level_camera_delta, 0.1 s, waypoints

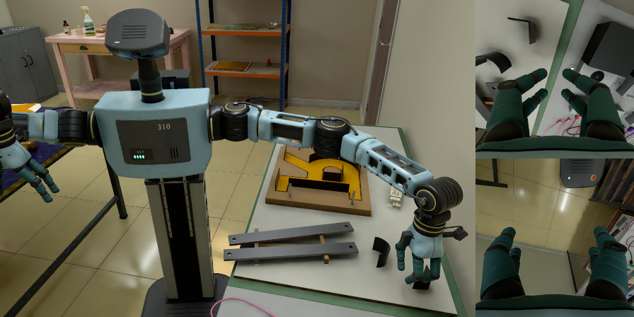R -518 468 670, 0 100 0, 100 0 2, 112, tips 19 -66 131, 19 66 131, -19 66 131, -19 -66 131. L 390 657 581, -1 100 0, 4 1 -100, 21, tips 19 19 131, 19 -19 131, -19 -19 131, -19 19 131. Base. Camera 794, -2 50 86, 100 3 0

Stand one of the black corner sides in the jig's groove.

R500500500r500500500 L513502506500510500499t500500500i500501500m500500500r500500500 B500500500
